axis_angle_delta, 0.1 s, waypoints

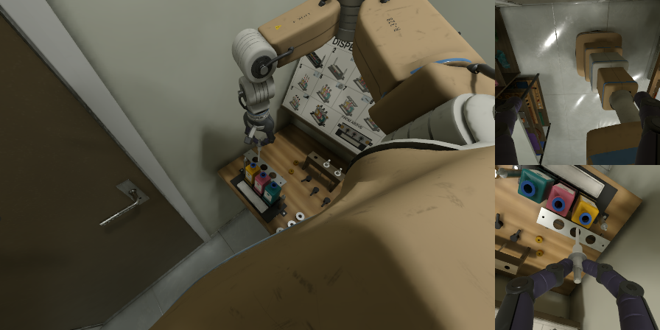R 367 -351 1120, 9 -20 -98, 90 43 0, 7, tips 0 -12 146, 0 11 147. L 332 230 1367, -18 0 -98, 0 -100 0, 126, tips 0 75 146, 0 -74 147. Base. Head -40 55. Camera 71 -47 1583, 44 -37 -82, -64 -77 0

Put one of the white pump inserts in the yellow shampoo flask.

right position: 0.7 1.8 -0.1; rotation: 0.09 -0.06 0.99 4.5; gripper: 0.0; thumb: 0.0 1.4 -0.6; index: 0.0 -2.3 -1.1
left position: 0.0 0.0 0.0; rotation: -0.45 -0.20 -0.87 0.1
base: 0.0 0.0 0.0
head: 0.2 -0.2
